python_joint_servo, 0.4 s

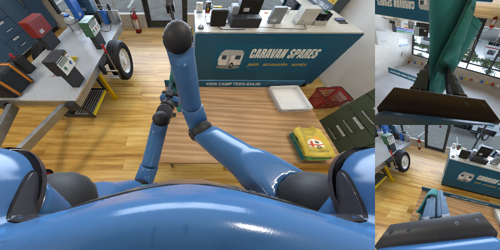R joints -33 49 111 -25 -102 168, 646 37 591, 87 6 -50, 25 -91 32, 6. L joints -17 1 119 -1 -31 1, 617 56 391, 96 -28 0, 28 96 0, 40. Torso joints 761. Base. Head 0 60. Camera 97 0 870, 50 0 -87, 0 -100 0
right.servo_j([-0.572, 0.861, 1.931, -0.444, -1.780, 2.929])
right.gripper.move(0.006)
left.servo_j([-0.292, 0.020, 2.082, -0.018, -0.532, 0.013])
left.gripper.move(0.040)
torso.move(0.761)
base.move(0.000, 0.000, 0.000)
head.move(-0.001, 1.047)

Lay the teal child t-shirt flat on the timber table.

right.gripper.move(0.004)
left.gripper.move(0.030)
head.move(0.001, 1.047)
